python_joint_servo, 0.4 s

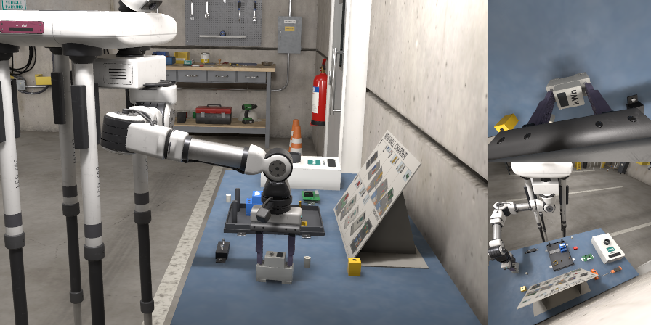R joints 82 95 -99 94 -85 81 -85, 679 -318 52, 0 0 -100, -99 -11 0, 58. Torso joints 642. Base. Camera 930 -1508 584, -26 94 -24, 96 27 1
arm.servo_j([1.437, 1.663, -1.724, 1.643, -1.491, 1.411, -1.484])
arm.gripper.move(0.058)
torso.move(0.642)
base.move(0.000, 0.000, 0.000)

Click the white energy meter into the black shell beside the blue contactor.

arm.gripper.move(0.032)
